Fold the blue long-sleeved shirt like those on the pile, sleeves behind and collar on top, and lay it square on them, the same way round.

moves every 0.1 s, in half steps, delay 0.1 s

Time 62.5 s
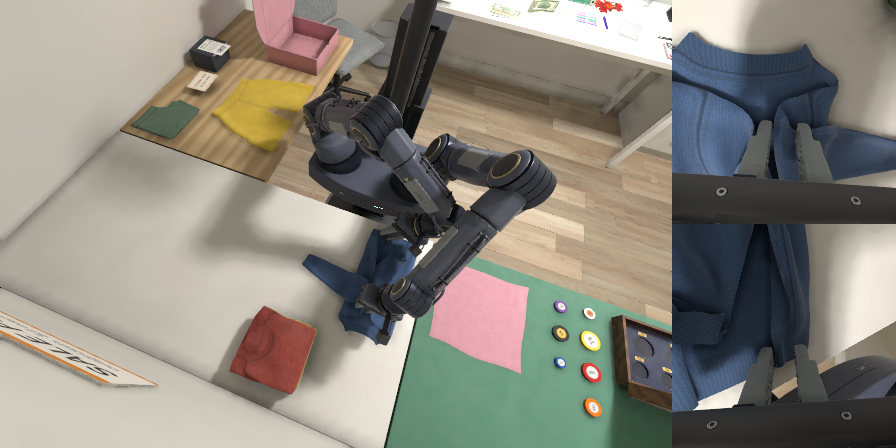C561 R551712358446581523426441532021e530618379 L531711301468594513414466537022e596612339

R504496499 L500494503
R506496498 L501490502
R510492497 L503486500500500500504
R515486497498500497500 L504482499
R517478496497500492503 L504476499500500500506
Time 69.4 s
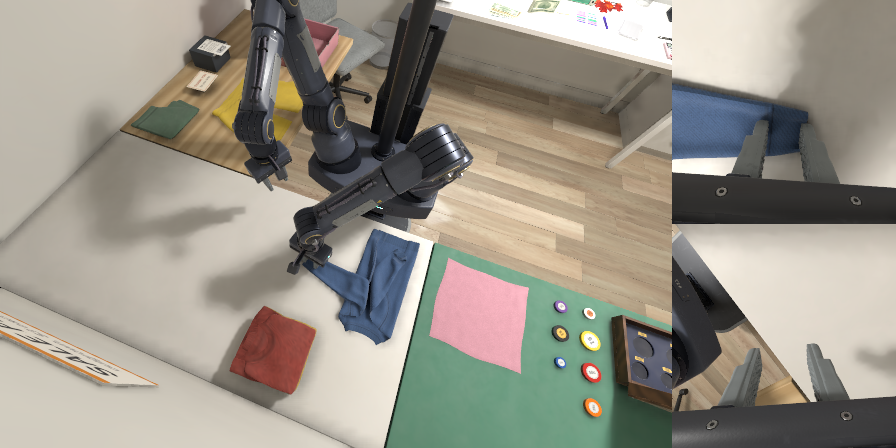C561 R469682382511599509423514438041e472590447 L494715334500600501415499553023e556611352

hold
hold
L504504499499500498493
L506504498
L508504497500500500495
L510504497
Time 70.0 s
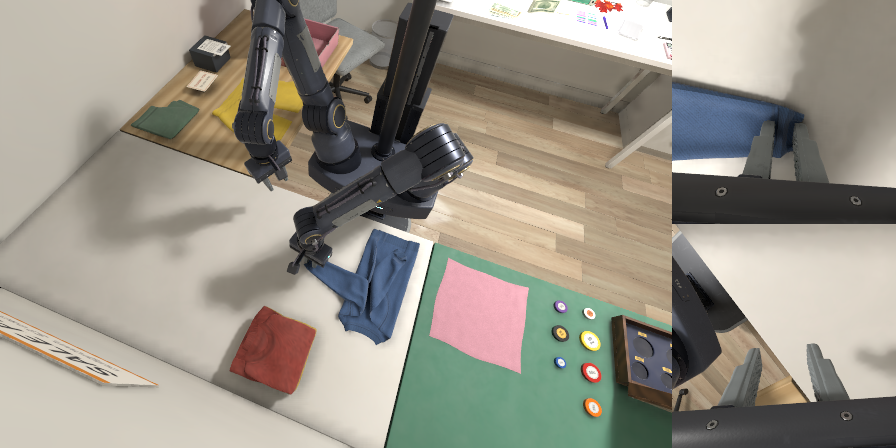C561 R469682382511599509423514438041e472590447 L494715334500600500415500553012e556611352

L510504497500500500496
L510504497
L509504496500500500495
L511504495
L510504497
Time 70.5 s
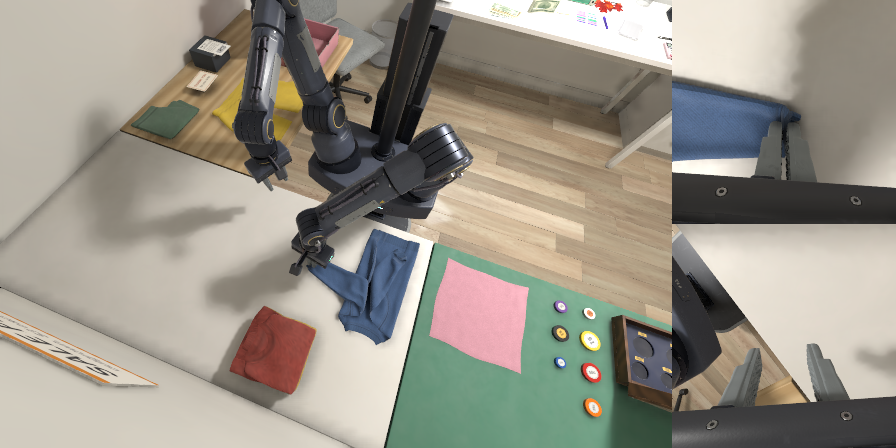C561 R469682382511599509423514438041e472590447 L496715333499600500415499553004e557611352

L510504497499500498500
hold
hold
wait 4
L507496500
L509486499
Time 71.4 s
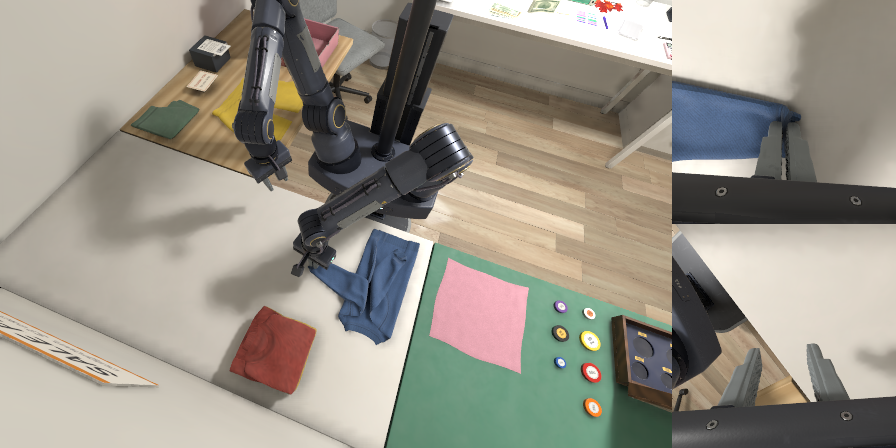C561 R469682382511599509423514438041e472590447 L497715333500600500415500553004e558611352

L510474497500502500500
L510462497500504500500
L515454497500504500500
L519448496500504500500
L524446495500506500500
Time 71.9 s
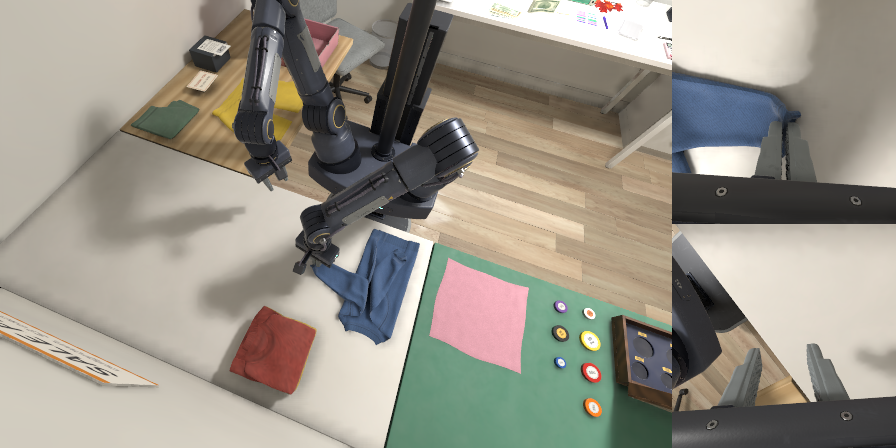C561 R469682382511599509423514438041e472590447 L500707332500600500416500555004e564606354

L525448494500506500500
L529450492500506500500
L533450491501506502500
L536450492501508502500
L539448489502508503500
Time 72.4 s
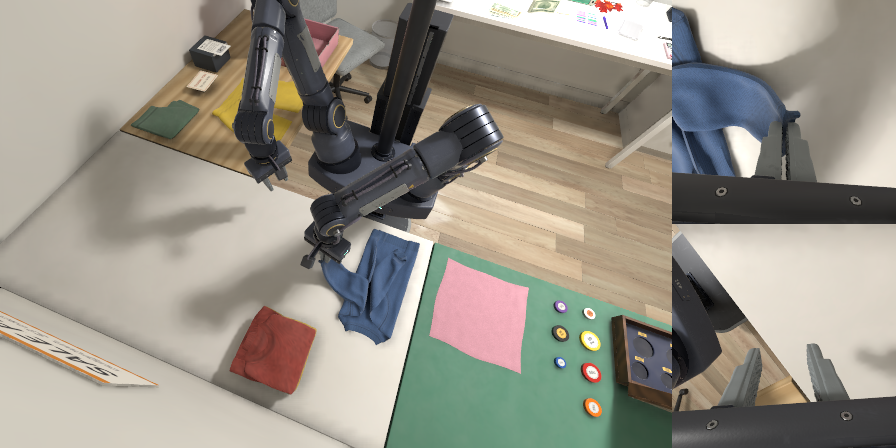C561 R469682382511599509423514438041e472590447 L506694330499600500420499560004e574600356

L541452488504508502500
L545456488504510502500
L546466489502512503500
L547474491502512503500
L551482489502512503500
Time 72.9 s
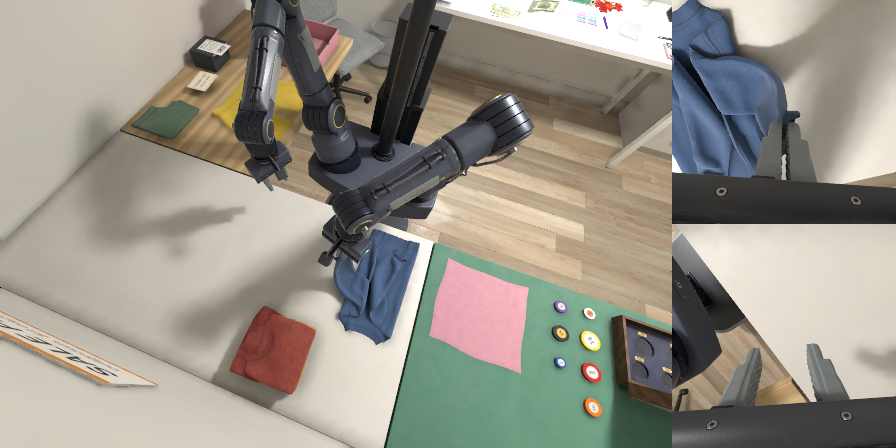C561 R469682382511599509423514438041e472590447 L517683327496600503425496566004e586596358

L551490489504512502500
L555494488503514500500
L558494488501518502500
L562496488501520502500
L561496489503520500500
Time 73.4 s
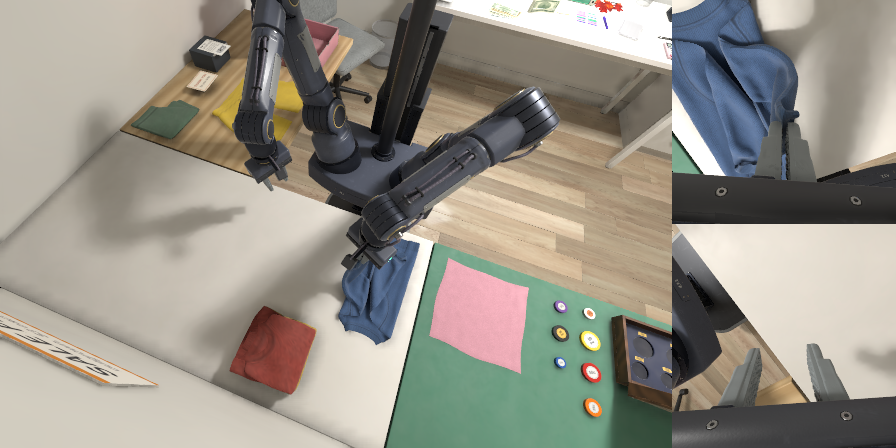C561 R469682382511599509423514438041e472590447 L532681323495600506436492577004e597595361

L560498492503520500500
L557498494500522500500
L553506499499524498500
L550514501496524498500
L549528507493526497500
